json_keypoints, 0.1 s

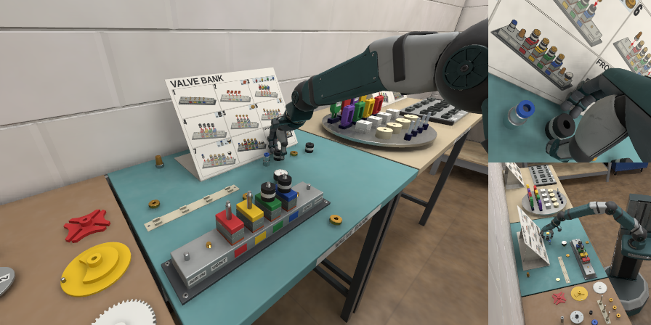R 150 -707 26, -1 -1 -100, 12 -99 1, 43, tips 16 18 125, 24 76 126, 6 76 125. Base. Camera 399 -56 360, -17 -86 -47, -98 21 -2
{"arm": {"points": [151.3, -706.3, 145.9, 146.8, -675.9, 25.7, 154.2, -738.6, 26.2], "thumb": [15.5, 17.6, 124.5], "index": [24.3, 75.8, 125.9], "middle": [6.1, 75.7, 125.4]}, "base": [0.0, 0.0, 0.000]}

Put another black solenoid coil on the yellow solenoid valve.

{"arm": {"points": [151.4, -706.3, 145.7, 147.4, -680.0, 25.6, 153.8, -734.3, 25.9], "thumb": [15.5, 23.6, 124.5], "index": [24.3, 68.8, 125.9], "middle": [6.1, 70.7, 125.4]}}
